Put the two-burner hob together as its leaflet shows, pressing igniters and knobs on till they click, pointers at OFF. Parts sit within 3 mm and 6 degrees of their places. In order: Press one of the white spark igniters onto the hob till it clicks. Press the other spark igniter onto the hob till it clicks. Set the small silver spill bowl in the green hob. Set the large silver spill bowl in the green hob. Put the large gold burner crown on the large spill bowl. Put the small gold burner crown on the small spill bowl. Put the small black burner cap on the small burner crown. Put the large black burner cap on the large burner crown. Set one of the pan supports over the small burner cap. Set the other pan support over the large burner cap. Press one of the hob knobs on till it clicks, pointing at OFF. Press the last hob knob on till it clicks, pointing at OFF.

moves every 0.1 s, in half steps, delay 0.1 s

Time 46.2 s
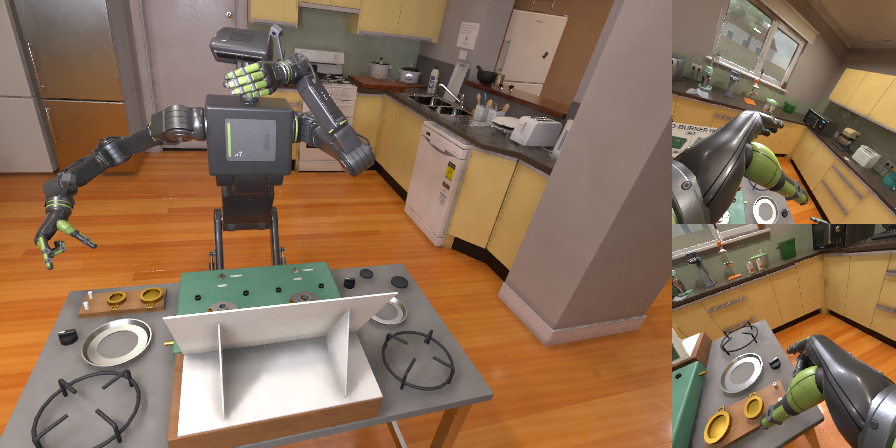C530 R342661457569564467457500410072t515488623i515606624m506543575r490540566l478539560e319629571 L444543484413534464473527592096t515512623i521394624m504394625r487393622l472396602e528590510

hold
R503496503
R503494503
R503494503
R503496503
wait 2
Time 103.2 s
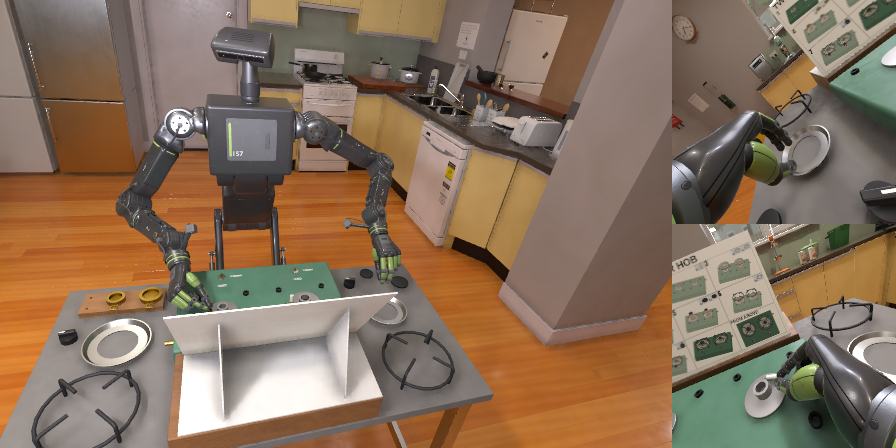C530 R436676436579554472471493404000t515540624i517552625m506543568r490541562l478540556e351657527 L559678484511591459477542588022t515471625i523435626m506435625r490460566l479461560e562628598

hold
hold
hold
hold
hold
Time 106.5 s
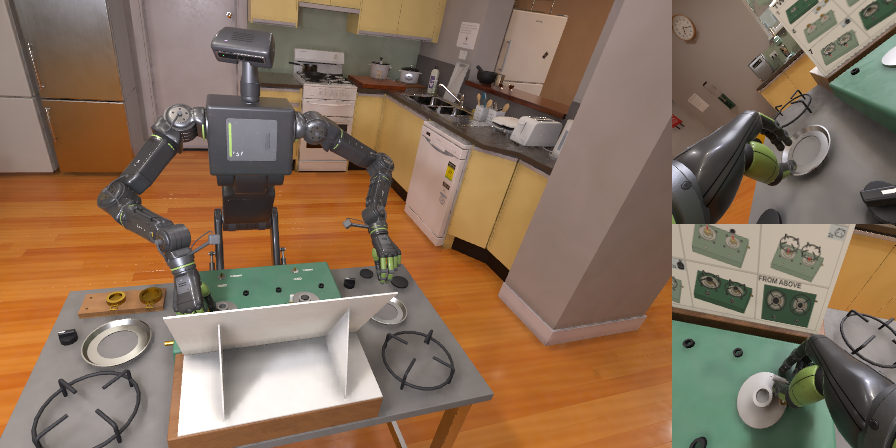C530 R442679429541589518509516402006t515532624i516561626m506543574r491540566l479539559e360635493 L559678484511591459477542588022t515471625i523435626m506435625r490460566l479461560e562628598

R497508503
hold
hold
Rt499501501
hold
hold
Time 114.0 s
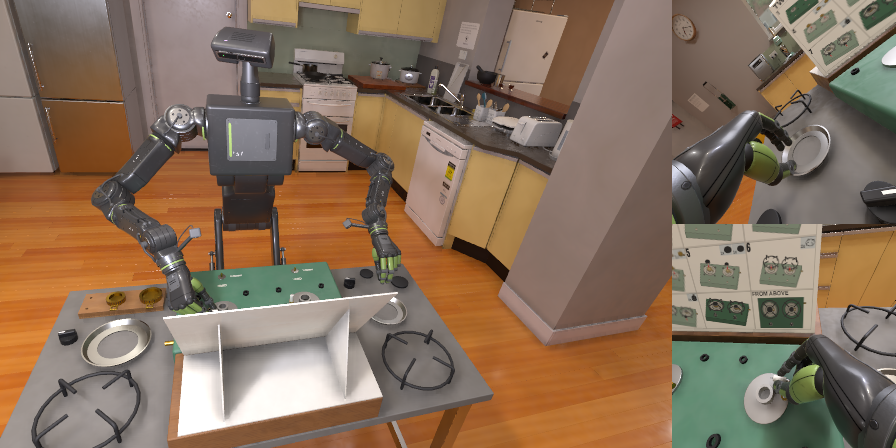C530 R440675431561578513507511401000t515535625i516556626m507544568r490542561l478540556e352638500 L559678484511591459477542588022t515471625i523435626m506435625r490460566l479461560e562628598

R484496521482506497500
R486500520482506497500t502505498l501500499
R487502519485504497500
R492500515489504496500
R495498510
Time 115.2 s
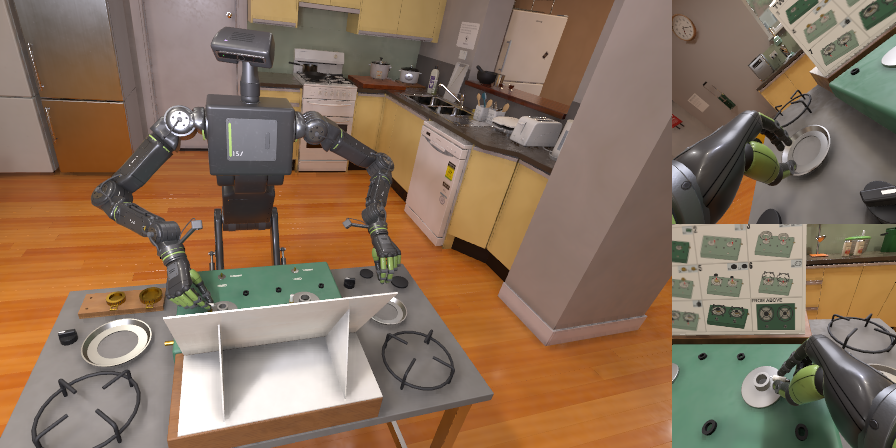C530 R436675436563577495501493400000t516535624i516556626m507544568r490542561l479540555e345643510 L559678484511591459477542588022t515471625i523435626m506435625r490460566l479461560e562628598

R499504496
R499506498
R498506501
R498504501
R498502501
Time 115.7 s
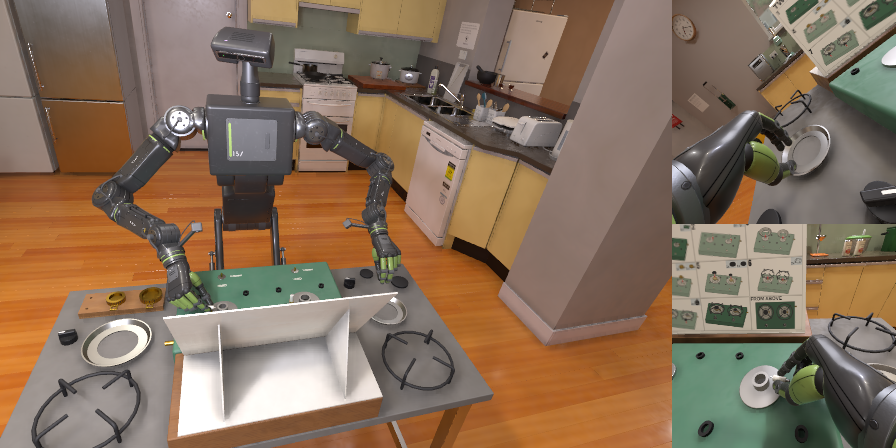C530 R436676435563577496501493400000t516535624i516556626m507544568r490542561l479540555e345643510 L559678484511591459477542588022t515471625i523435626m506435625r490460566l479461560e562628598

hold
hold
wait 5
R498500501
R498502501
Rt500505499i501495498
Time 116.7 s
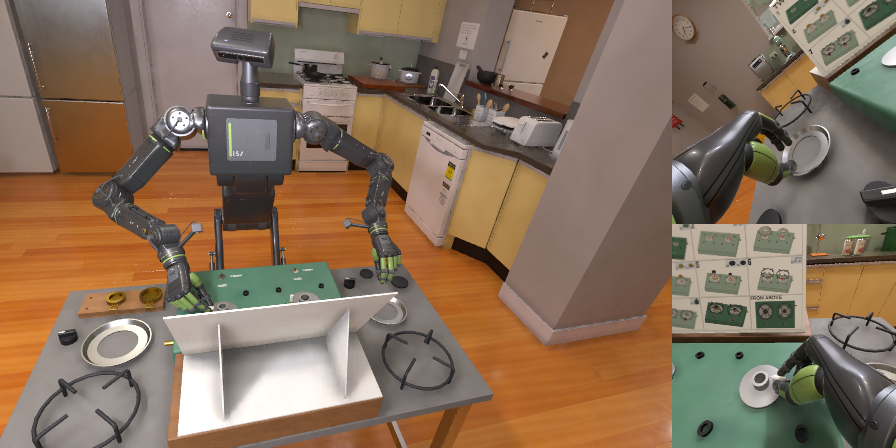C530 R436677435563577495501493400000t516535624i516556626m507544568r490542561l479540555e346643510 L559678484511591459477542588022t515471625i523435626m506435625r490460566l479461560e562628598

hold
hold
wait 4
Rt500502499i500497499
R498498501t500499500i500499500
Rt500498500i500502500
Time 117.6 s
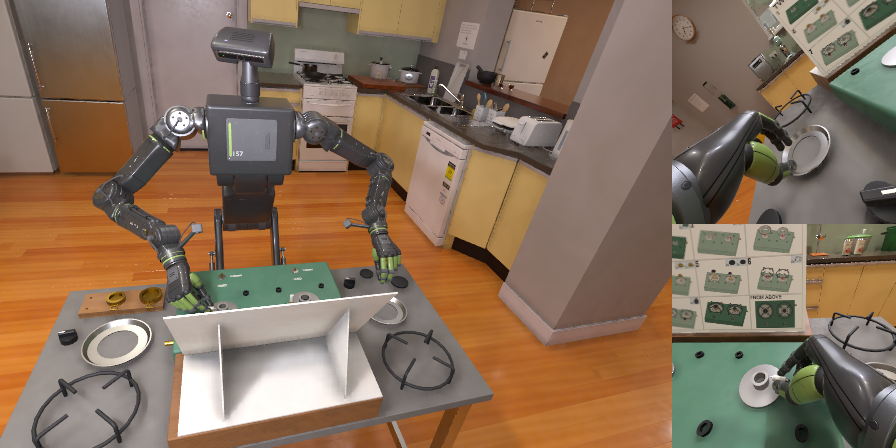C530 R436677435563577496501493400000t516535624i516556626m507544568r490542561l479540555e346644510 L559678484511591459477542588022t515471625i523435626m506435625r490460566l479461560e562628598

Rt500496500i500504500
Rt500493500i499509500m500500502r500500501l500500501
Rt500495500i499508500r500500502l500500502
Rt499498500i499505500m500499503
Rm500499503r500500502l500500502
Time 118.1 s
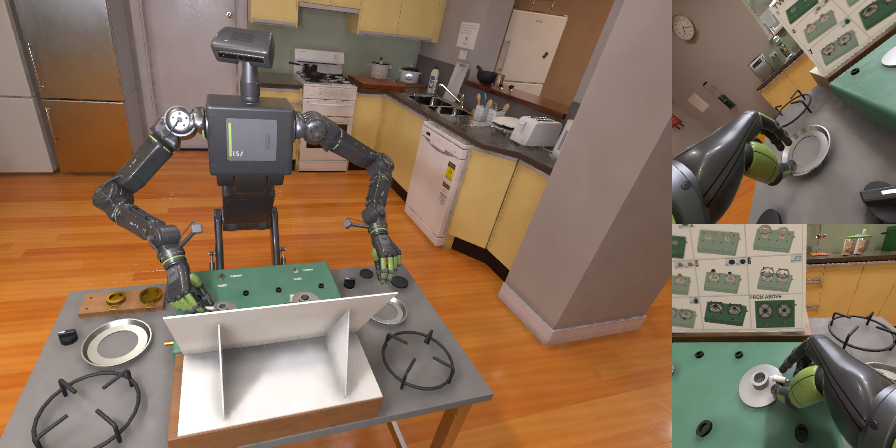C530 R436677435563577496501493400011t516528624i515564626m507543570r490541562l479540556e346644510 L559678484511591459477542588022t515471625i523435626m506435625r490460566l479461560e562628598

Rm500500502r500500502
Rm500501502l500500502
Rr500500501
Rr500499501l500499501
hold
Rr500499501
Rl501500501
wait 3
R500496503499500508500
R503494503499500517500
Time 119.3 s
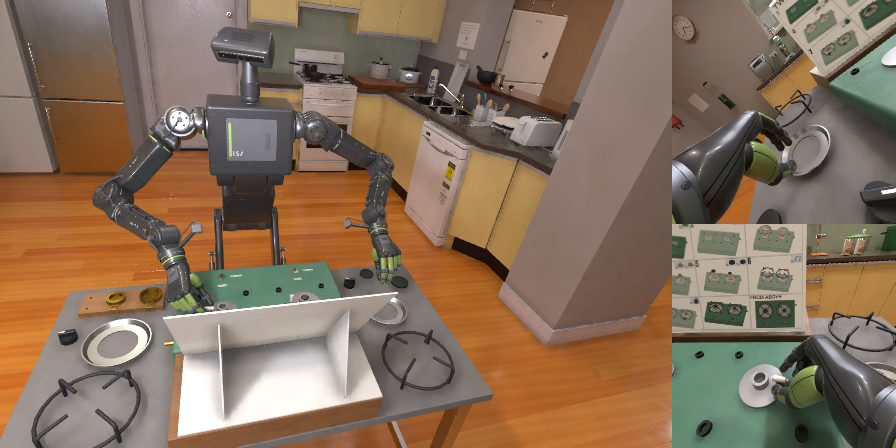C530 R436677435563578496501493400011t515528624i515565626m507544574r490540566l479539560e346644510 L559678484511591459477542588022t515471625i523435626m506435625r490460566l479461560e562628598

R504494502499500524500
R504496502500500528500
R504494502499500530500
R505494503499500530500
R504494502499500530500e527488470
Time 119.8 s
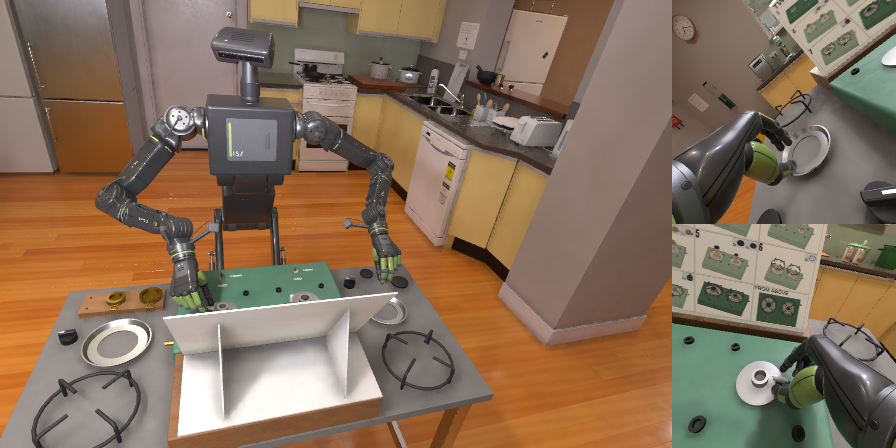C530 R437677435542591495503493400011t515528624i515565626m507544574r490540566l479539560e350643505 L559678484511591459477542588022t515471625i523435626m506435625r490460566l479461560e562628598

R504494502497500531500
R503496503497500531500
R505498503499500530500
R504496502499502530500
R504496502499500530500
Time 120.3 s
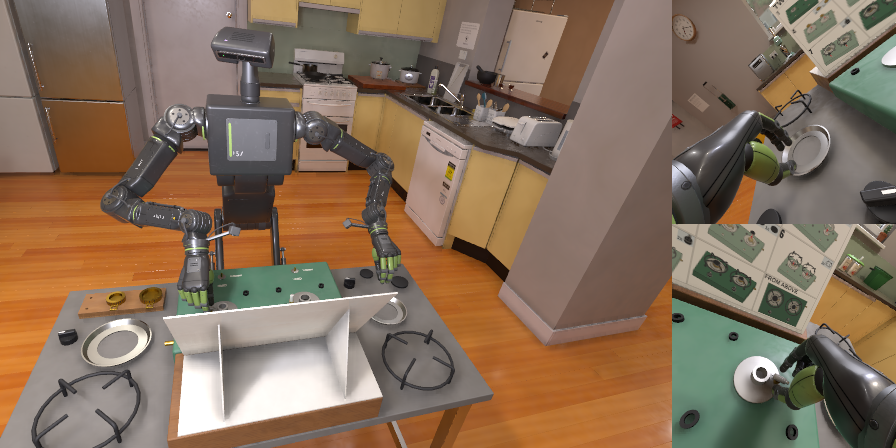C530 R437676436515599493504493400011t515528624i515565626m507544574r490540566l479539560e359640498 L559678484511591459477542588022t515471625i523435626m506435625r490460566l479461560e562628598

R504498502499500530500
R504500502499500530500
R504500502499500530500
R504498502499500530500
R504500502499500530500
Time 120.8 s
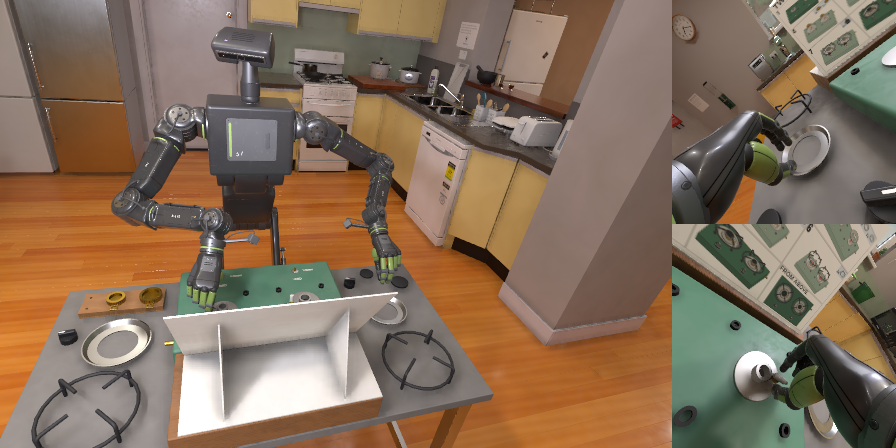C530 R438676436487599492506493400011t515528624i515565626m507544574r490540566l479539560e369638492 L559678484511591459477542588022t515471625i523435626m506435625r490460566l479461560e562628598

R504500499499500530500
R504500502499500530500
R504500502498502528500
R504502502498502528500e542486485
R504504502499500530500
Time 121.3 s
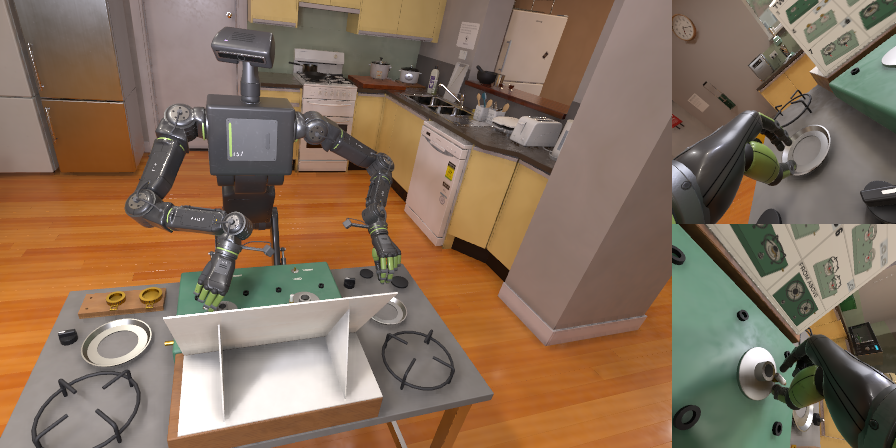C530 R438676435461592491507493400011t515528624i515565626m507544574r490540566l479539560e381636488 L559678484511591459477542588022t515471625i523435626m506435625r490460566l479461560e562628598

R504502502499500530500
R504502502499500530500
R501502502499500524500
R500500503499500517500
R498498501498500510500
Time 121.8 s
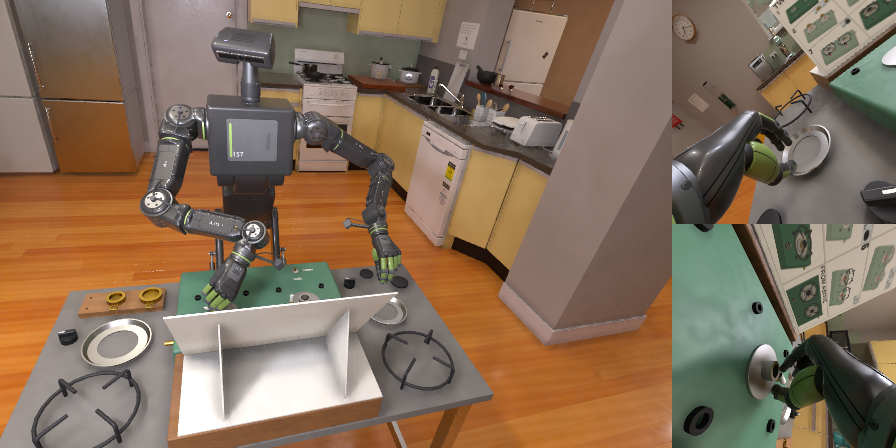C530 R439677436439578491509495400011t515528624i515565626m507544574r490540566l479539560e392634486 L559678484511591459477542588022t515471625i523435626m506435625r490460566l479461560e562628598

hold
hold
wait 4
R500496500t500504499i500496499l500500499
R501492502t501506498i501493498m500500498r500500498l500500497
R501492502t500502499i500497499m500500501r500500501l500499500
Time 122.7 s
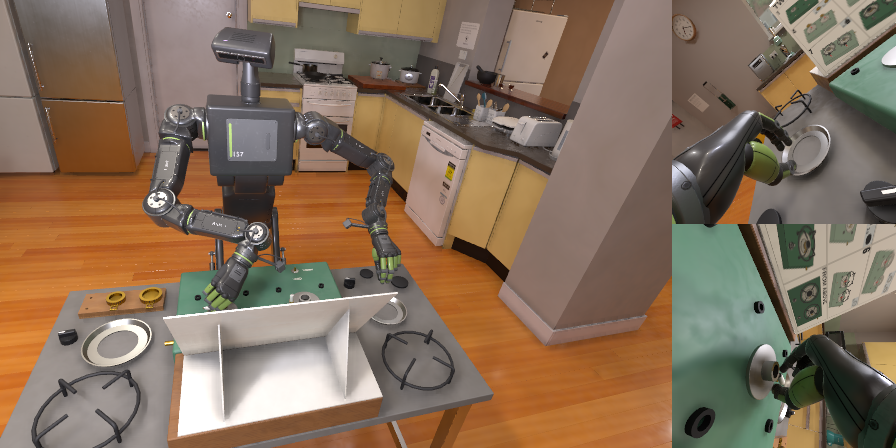C530 R439676435436576490509494401008t515530624i515563625m507544573r490540566l479539559e394633486 L559678484511591459477542588022t515471625i523435626m506435625r490460566l479461560e562628598

Rt500503499i500497499m500500499r500500498l500500499
Rt500500501i500500501m499500502r500500501l500500501
Ri500499501
Rt500501501i500499501m500500501
Rt500503501i500497501
Rt500504500i500496500
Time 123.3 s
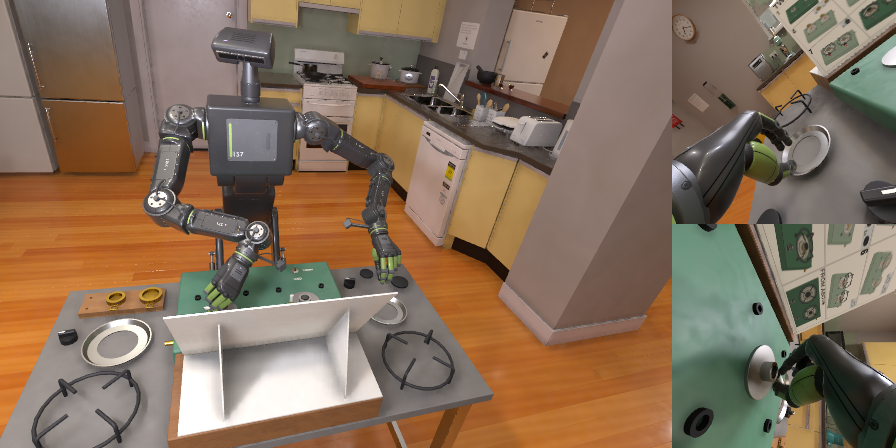C530 R439676436436576490509494401003t515533624i516559625m506543574r490540566l478539559e394633486 L559678484511591459477542588022t515471625i523435626m506435625r490460566l479461560e562628598

Rt500505500i501494500
Rt500502500i501497500
Rt500504499i501494498m500500499r500500499
Rt501506498i501493497m500500497r500500497l501500497
Rt501508498i501492498
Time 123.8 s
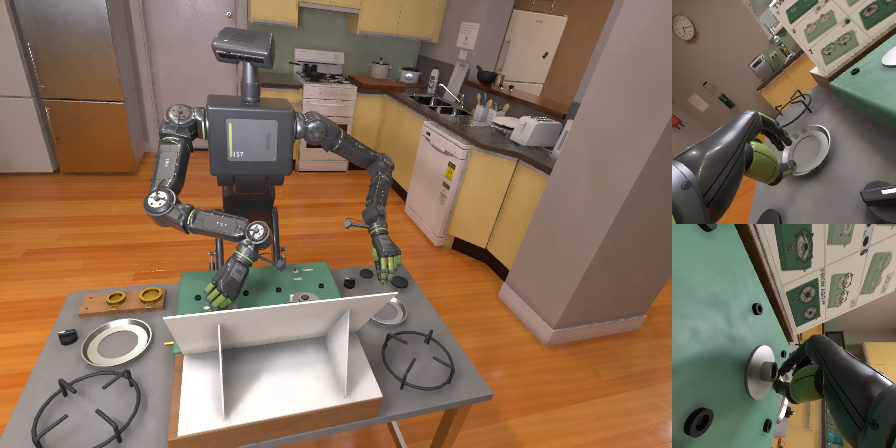C530 R439676436436576490509494401000t515535625i516556626m506544574r490540565l478539559e394633486 L559678484511591459477542588022t515471625i523435626m506435625r490460566l479461560e562628598

Rm500500497r500500497
Ri501492498m500500497r500500497l500501498
Rm500500497
hold
Rm500500498r500501498l500501498
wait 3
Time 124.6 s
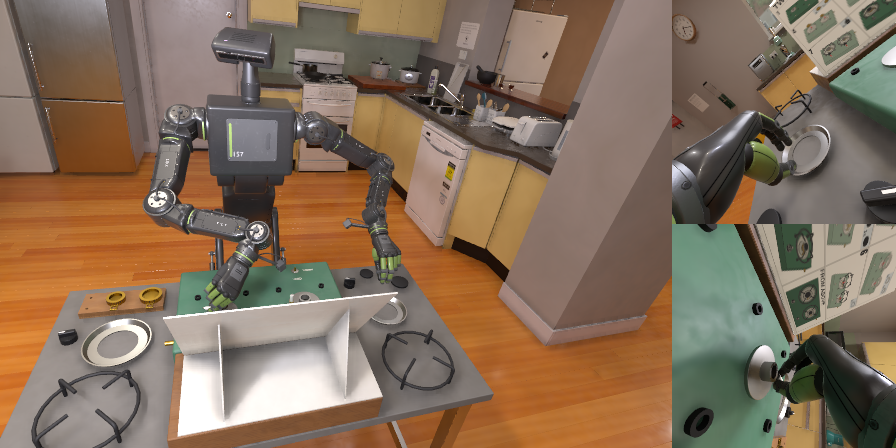C530 R439676436436576490509494401000t515536625i516556626m507544567r490541559l478541553e394633486 L559678484511591459477542588022t515471625i523435626m506435625r490460566l479461560e562628598

R496490501
R496480501500500497500
R497472500501500489500
R496470501502500480500
R493474501502500480500
R493482501501502483500
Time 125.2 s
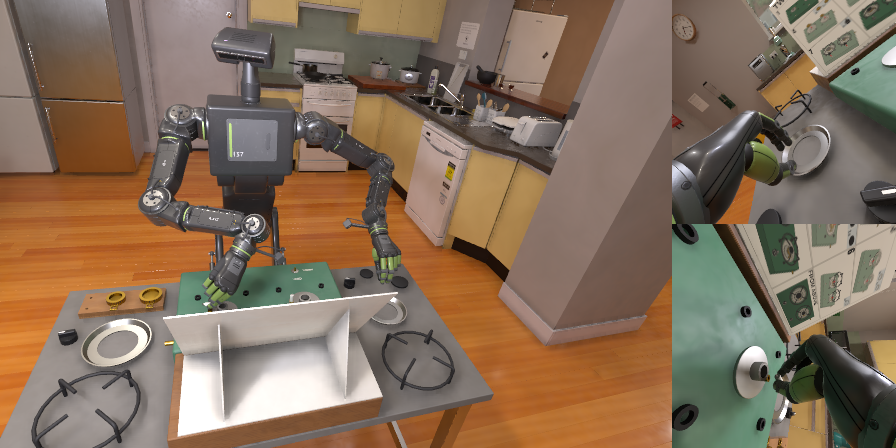C530 R439671435443581490509494401000t515536625i516556626m507544567r490541559l478541553e391632485 L559678484511591459477542588022t515471625i523435626m506435625r490460566l479461560e562628598

hold
R498496501500500497500
hold
hold
hold
hold
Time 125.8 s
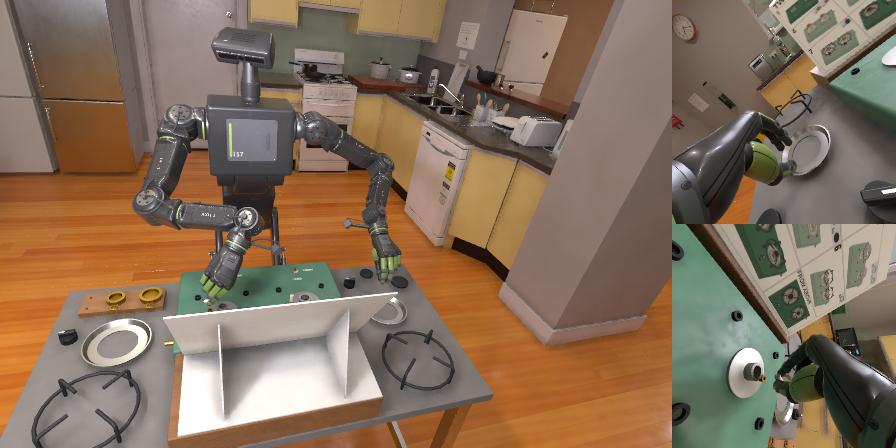C530 R439669435449586491508495400000t515536625i516556626m507544567r490541559l478541553e388632485 L559678484511591459477542588022t515471625i523435626m506435625r490460566l479461560e562628598

hold
R496496501499500490500
R494494502499502480500
R491494502500504472500
R490494501501502467500t502507498m500501499r500501500e457506508
R490492501500502466500
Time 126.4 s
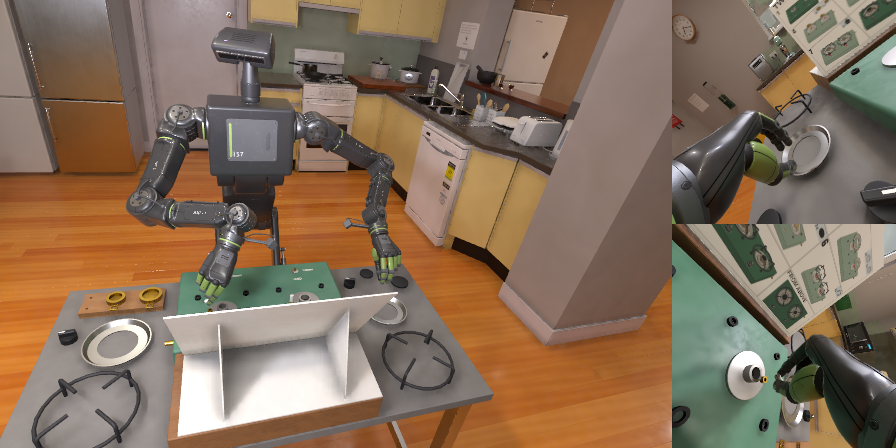C530 R439669436463593492505493400000t515536625i516556626m507544567r490541559l478541553e383634486 L559678484511591459477542588022t515471625i523435626m506435625r490460566l479461560e562628598

R490492501500504466500
R490496501500504466500
R490494501500502466500
R491494502500502466500
R490496501500502466500
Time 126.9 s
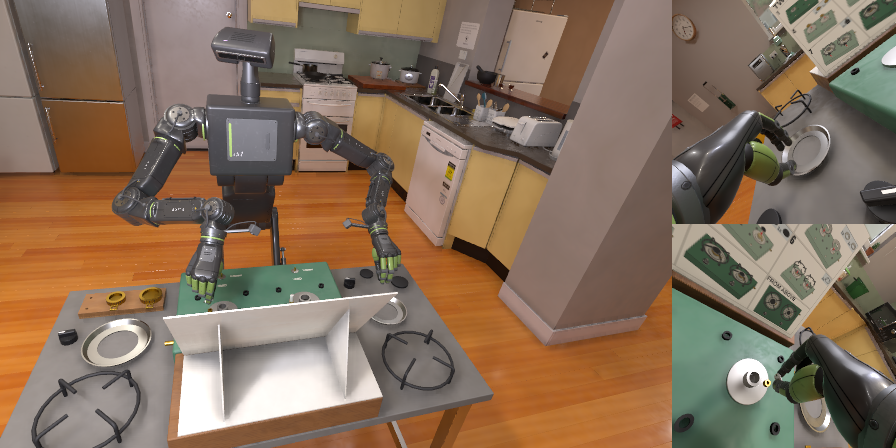C530 R438668435494600493501493400000t516536625i516556626m507545566r490542559l478541553e371637490 L559678484511591459477542588022t515471625i523435626m506435625r490460566l479461560e562628598

R488498502502502465500
R488498502500504463500
R491500502499504464500
R491500502500502466500e461508528
R490500501500502466500e461506528
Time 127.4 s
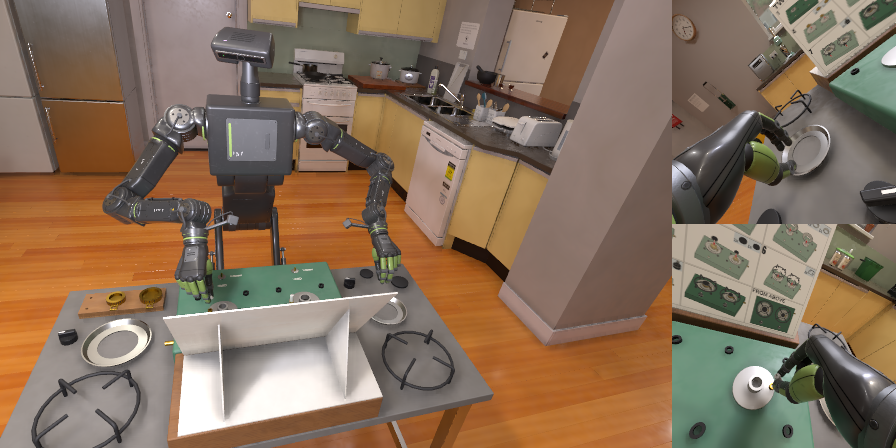C530 R437668436526596493495494400000t516536625i516556626m507545566r490542559l478541553e360641498 L559678484511591459477542588022t515471625i523435626m506435625r490460566l479461560e562628598

R490500501500504466500
R491502502500504466500
R490502501500502466500
R490502501500502466500
R490504501500504466500
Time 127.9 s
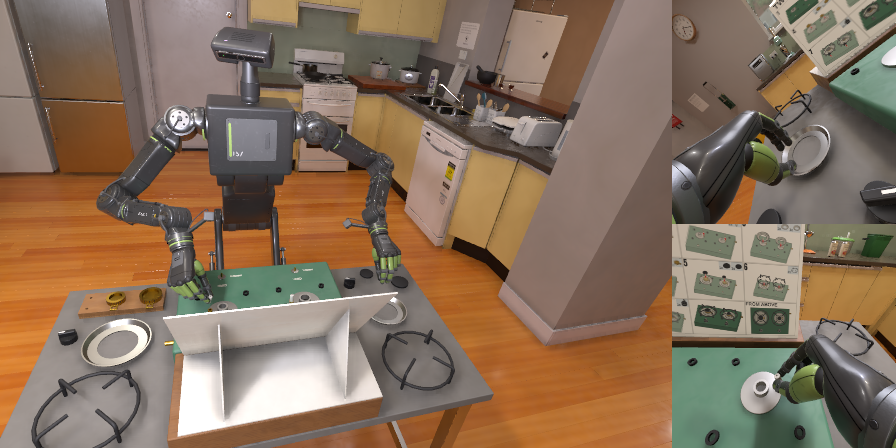C530 R436668435555583492491496400000t516536625i516556626m507545566r490542559l478541553e350644506 L559678484511591459477542588022t515471625i523435626m506435625r490460566l479461560e562628598

R493504501499504464500
R493504501500502466500
R494504502500502472500
R494502502500502479500
hold
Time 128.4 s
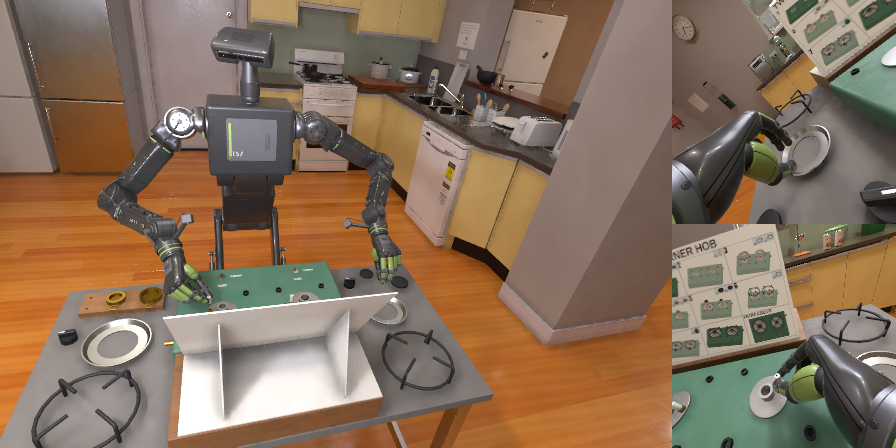C530 R436669436576564491488500401000t516536625i516556626m507545566r490542559l478541553e345647515 L559678484511591459477542588022t515471625i523435626m506435625r490460566l479461560e562628598

R498498501500500497500
hold
hold
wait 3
R498504504
R497510505
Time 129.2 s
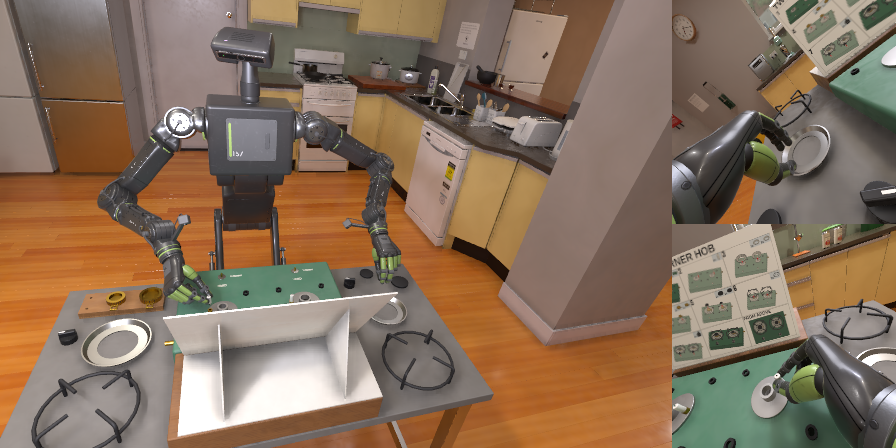C530 R436669436578562491488500401000t516536625i516556626m507545566r490542559l478541553e345648516 L559678484511591459477542588022t515471625i523435626m506435625r490460566l479461560e562628598

R497512505
R497508505501500502500
R498504504
R498500501
hold
hold
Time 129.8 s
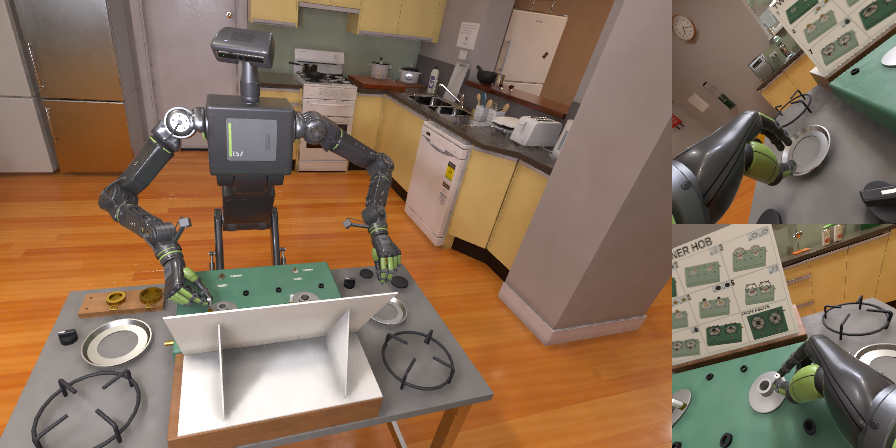C530 R436672436578563491488501401000t516536625i516556626m507545566r490542559l478541553e345648517 L559678484511591459477542588022t515471625i523435626m506435625r490460566l479461560e562628598

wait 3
R500500500498500501500
R499502498
R500502497
R500504497
R500508500
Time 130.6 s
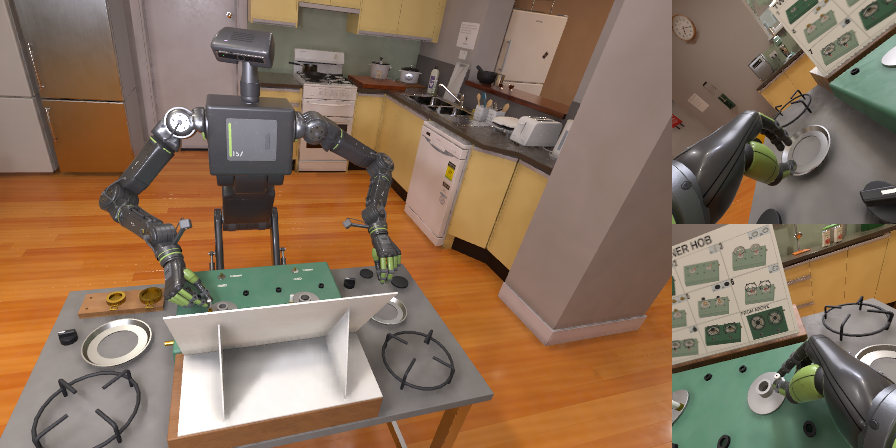C530 R436673436577563491488500401000t516536625i516556626m507545566r490542559l478541553e346649517 L559678484511591459477542588022t515471625i523435626m506435625r490460566l479461560e562628598

R497508503
R498504504
hold
hold
hold
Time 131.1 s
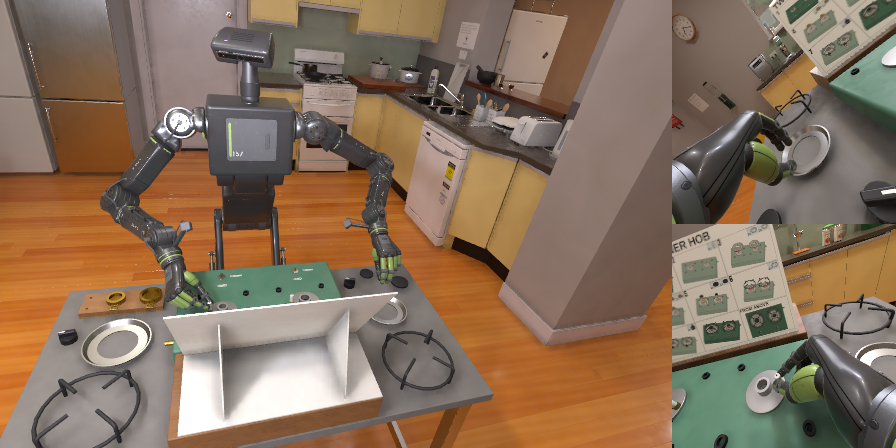C530 R436675436577563491488500401000t516536625i516556626m507545566r490542559l478541553e346649517 L559678484511591459477542588022t515471625i523435626m506435625r490460566l479461560e562628598

hold
hold
hold
Rt501512496i502488496
R501498502t501518494i503482493m500500499r500500499
Rt502519493i504481492m500500498r499501498l500500499
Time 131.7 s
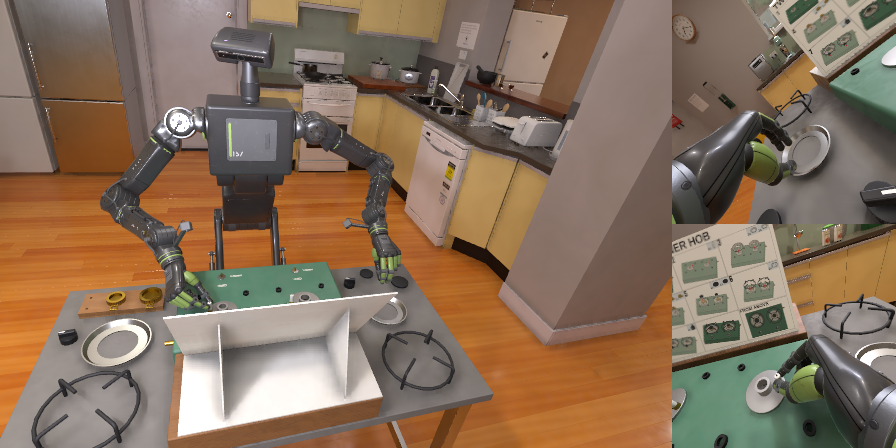C530 R436675436577563491488500401000t515536625i516556626m507545566r490542559l478541553e346649517 L559678484511591459477542588022t515471625i523435626m506435625r490460566l479461560e562628598

Rt503519493i504480492m500500498l500501498
R498502501t503519493i501480491m500500498r500501498
R498506501t504519493i496480491
R498512501t505518493i498480491
R498518504t506519493i503481492
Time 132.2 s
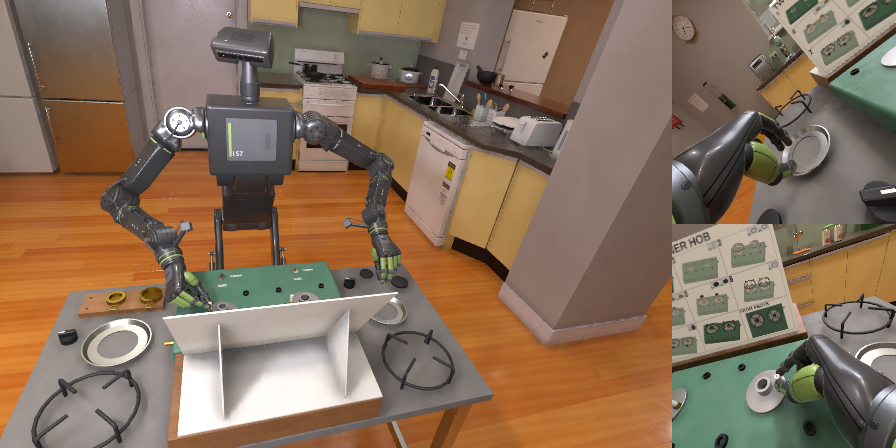C530 R436675436577563490488500401000t513538624i516555626m507545563r490543557l478542551e346649518 L559677484511591459477542588022t515471625i523435626m506435625r490460566l479461560e562628598

R498520504
R500520503
R503514503i494479490
hold
hold
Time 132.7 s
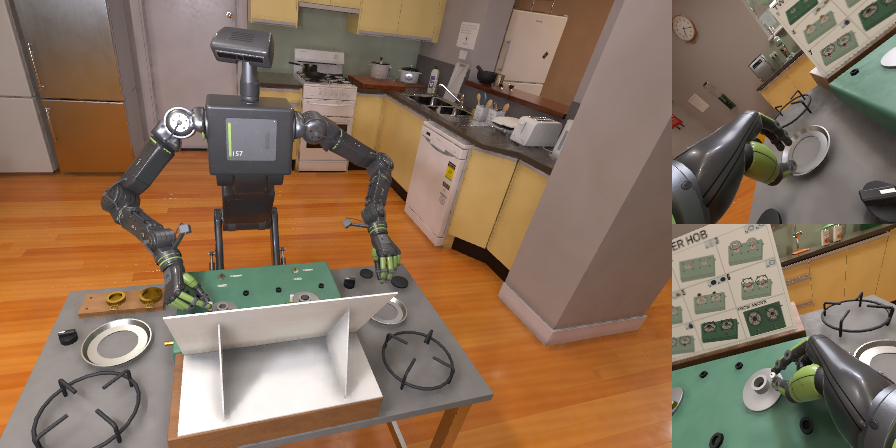C530 R435676436578562490488499401000t518538624i525554626m507545563r490543556l478542551e346650518 L559677484511591459477542587022t515471625i523435626m506435625r490460566l479461560e562628598

Rt503518493i501481492
Rt501513495i502488495
R505504503t497505498i501496498m500500501r500500501l501499501e500498497
R504498502t496504499i501496499m500499503r500499502l501499502e499496496
R504494499m500499504r500499503l501499503e499498496
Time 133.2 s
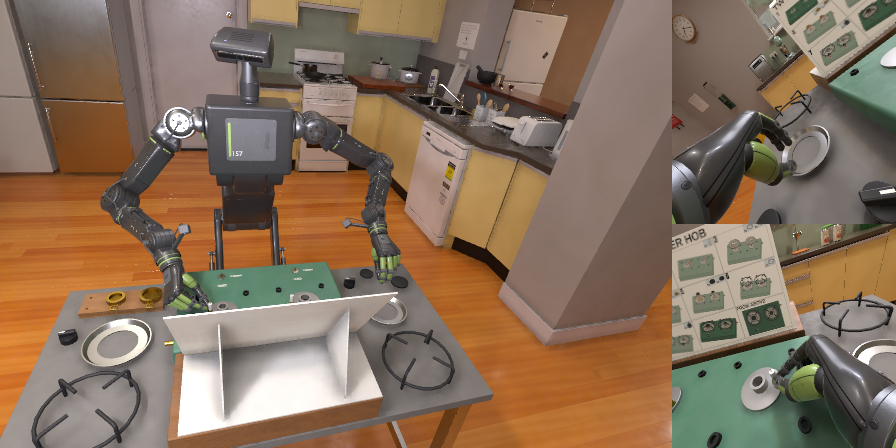C530 R435677436577563490488500401000t519541623i517551624m507545564r490543557l478542551e346649518 L558677484511591459477542588022t515471625i523435626m506435625r490460566l479461560e562628598

R503492500500500500500r500499503e499498496
Rt499506498i501494498m500500502l500499502
R504496502t499506498
Rm500500501
hold
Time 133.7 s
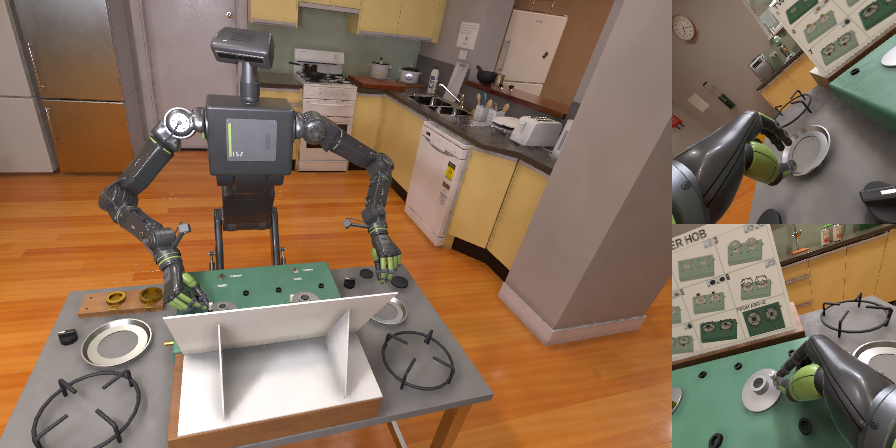C530 R435676436577563490488500401000t517541624i517552625m507544568r490541560l479540555e345649518 L559677484511591459477542588022t515471625i523435626m506435625r490460566l479461560e562628598

hold
Rt499504499i501495498m500500501r500500501
Rt498498500i499502500m500500503r500500502l500500502
Rt498491500i498510500m500500505r499500503
Rt498489500i498512500m500500505r499500503
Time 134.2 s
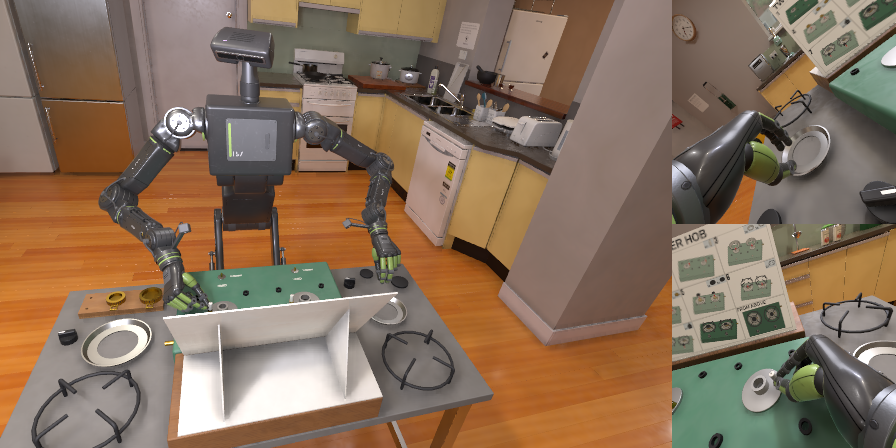C530 R435676436577563490488500401000t516540624i516553625m507544571r490541562l478540556e345649518 L559677484511591459477542588022t515471625i523435626m506435625r490460566l479461560e562628598

Rt500489501i499512500m500500502r500500502l500500502
Rt500495500i499506500m500500501r500500502
Ri500502500
Ri500499500r500499501l501500501
R500498500
R507498499l501499501
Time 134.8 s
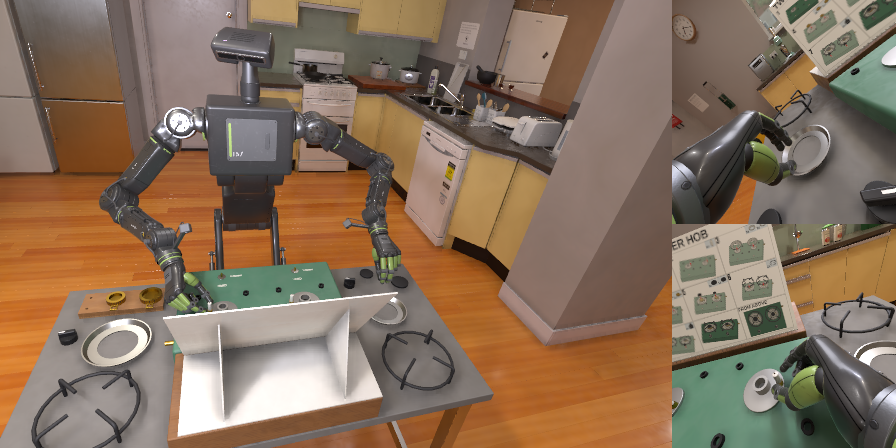C530 R435676436577563490488500401011t515529624i515565625m507544574r490541565l478540559e345649517 L559678484511591459477542588022t515471625i523435626m506435625r490460566l479461560e562628598

R508498501
R504498502
hold
hold
hold
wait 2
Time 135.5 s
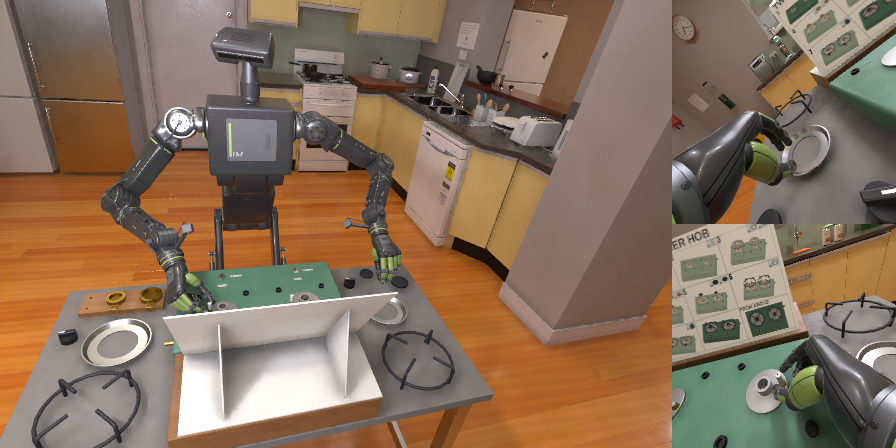C530 R437676436577563490488500401011t515529624i515565625m507544574r490540566l479539560e347650517 L559678484511591459477542588022t515471625i523435626m506435625r490460566l479461560e562628598

hold
R501498502501500507500
R501496502503500516500
R501494502502500524500
R503494500502500530500
R504494502503500531500
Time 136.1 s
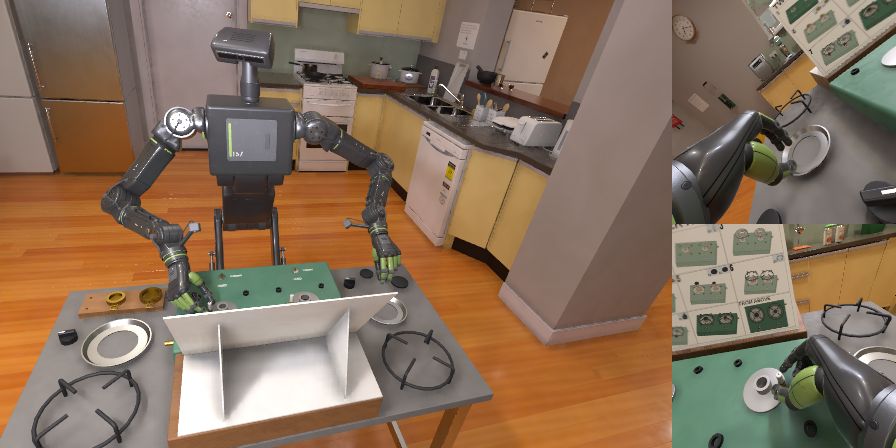C530 R437676436568573491488500401011t515529624i515565625m507544574r490540566l479539560e348649514 L559678484511591459477542588022t515471625i523435626m506435625r490460566l479461560e562628598

R503492500505500530500
R501494502502500524500
R501494502501500517500
R498496501501500510500
hold
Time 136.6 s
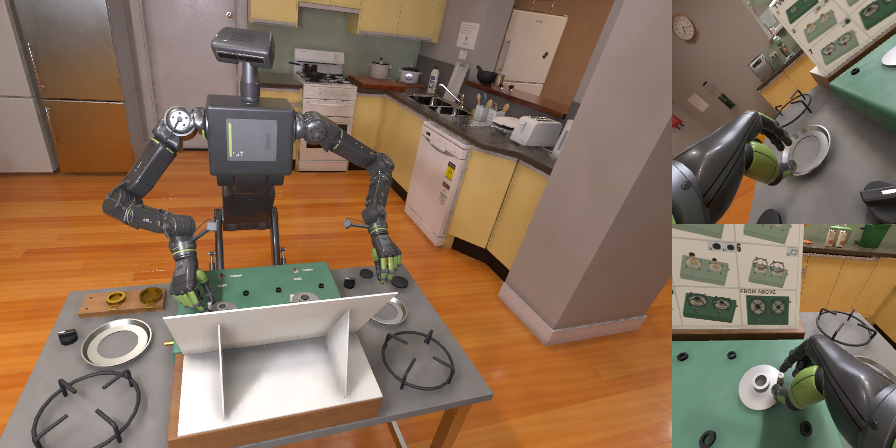C530 R437675435550586493488499401011t515529624i515565625m507544574r490540566l479539560e353647508 L559678484511591459477542588022t515471625i523435626m506435625r490460566l479461560e562628598

hold
R498498501
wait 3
Rt500504500i500496500
hold
Ri500495500
Rt500503500i501495500
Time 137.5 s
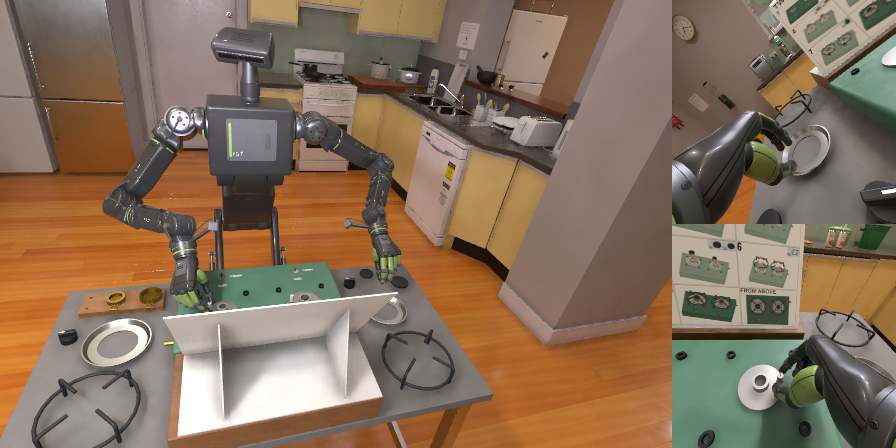C530 R437675435549587493488499401006t515532624i515561625m507544574r490540566l479539560e354647507 L559678484511591459477542588022t515471625i523435626m506435625r490460566l479461560e562628598

Ri501495500
Rt500503500i501495500
Rt500503500i500495500
Rt500499500i500498499
Rt500506498i501492497m500500499r500500499l500500499
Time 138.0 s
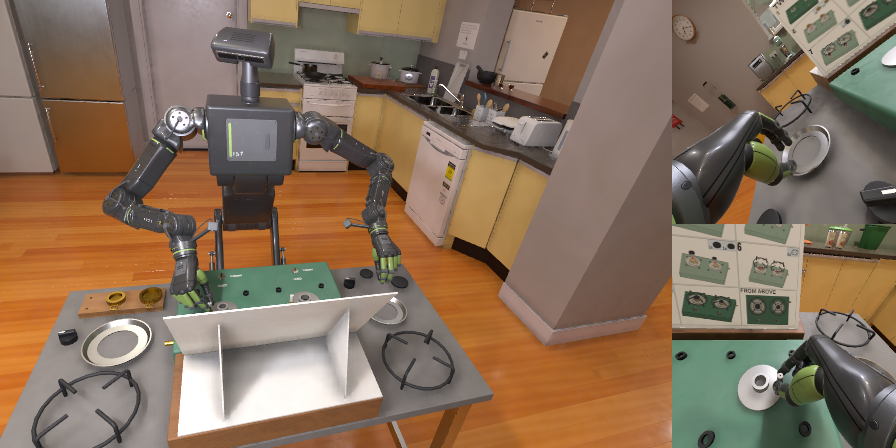C530 R437675435549587493488499401001t515534624i516556626m507544574r490540566l479539560e354647507 L559678484511591459477542588022t515471625i523435626m506435625r490460566l479461560e562628598

Rt501513496i502486494m500500497r500500497l500500497
Rt502517494i503483493l501500497
Rm500500497r500500497
R498500504t502516494i503483493m500500497r500500497l501501497
R498506504m500500497
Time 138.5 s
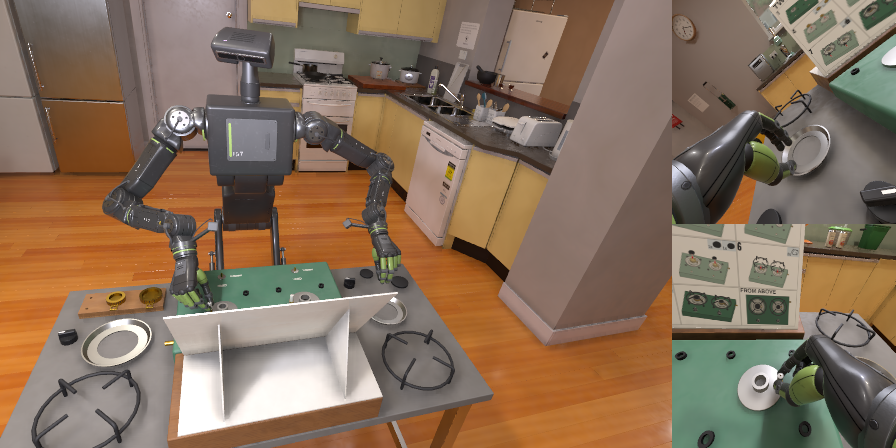C530 R437675435549587493488499401000t515536624i516555625m507544571r490540562l479539556e354647507 L559678484511591459477542588022t515471625i523435626m506435625r490460566l479461560e562628598

R498510504m500500497r500500497l500500498
R497512505m500500497r500501497l500500498
R497514505
Rt501515495m500500497r500501498l500501498
hold
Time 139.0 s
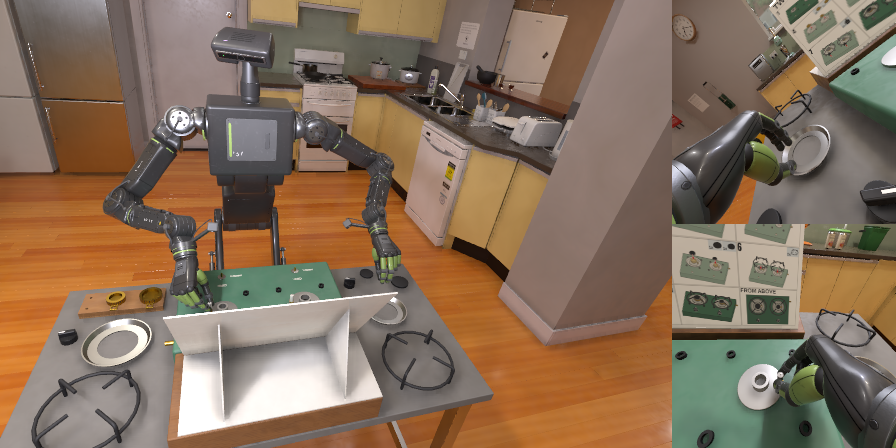C530 R437676436550586492488498401000t516536623i516555625m507544566r490541558l479540553e353647508 L559678484511591459477542588022t515471625i523435626m506435625r490460566l479461560e562628598

hold
Rm500501498r500501499l500501499
hold
hold
R497516505r499501499l500501500
R497520505
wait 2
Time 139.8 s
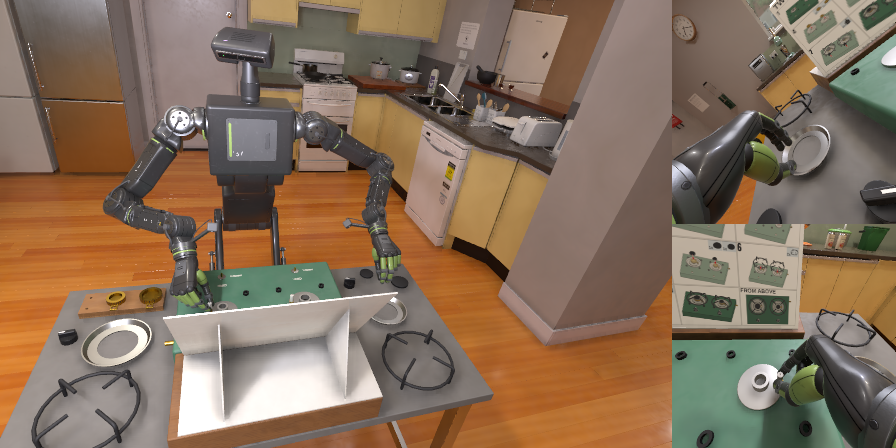C530 R437676436550586492488498401000t516536623i516555625m507545563r490543556l478542551e353647508 L559677484511591459477542587022t515471625i523435626m506435625r490460566l479461560e562628598

hold
hold
hold
R498510504
R500502503
